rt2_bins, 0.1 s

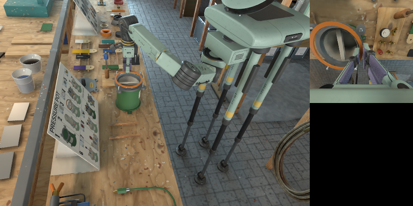R 639 -175 183, 0 0 -100, -28 -96 0, 7. Base. Camera 1034 755 879, -40 -62 -67, -88 46 10

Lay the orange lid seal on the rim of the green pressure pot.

0 128 128 125 127 128 128 254 128 128 128
